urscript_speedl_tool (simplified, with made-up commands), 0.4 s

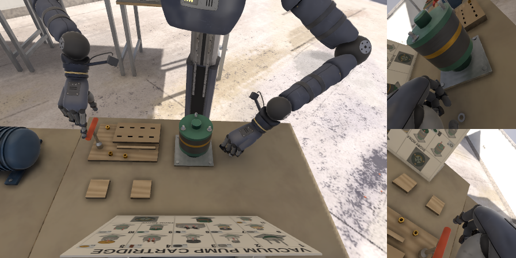R -296 502 457, -2 100 3, 0 3 -100, 69, tips 15 -12 123, 15 101 125, 6 44 74, -10 41 65, -22 39 59. L 184 620 452, -1 100 -1, 94 1 34, 13, tips 17 -27 106, 17 -66 107, 6 -43 74, -10 -40 65, -21 -39 59. Base. Camera 1490, 5 75 66, 100 -6 0

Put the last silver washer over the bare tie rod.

right: speedl(in_tool([-0.001, 0.001, -0.001, 0.00, 0.00, 0.00]), a=5)
right: rq_move(70)
right: set_thumb([0.000, 0.000, 0.000])
right: set_index([0.000, 0.000, 0.000])
right: set_middle([0.000, 0.000, 0.000])
right: set_ring([0.000, -0.003, 0.002])
right: set_little([0.000, 0.000, 0.000])
left: speedl(in_tool([-0.001, -0.001, 0.010, 0.01, 0.01, 0.17]), a=5)
left: rq_move(219)
left: set_thumb([0.000, 0.000, 0.000])
left: set_index([0.000, 0.000, 0.000])
left: set_middle([0.000, 0.000, 0.000])
left: set_ring([0.000, 0.000, 0.000])
left: set_little([0.000, 0.000, 0.000])
set_base([0.000, 0.000, 0.000])
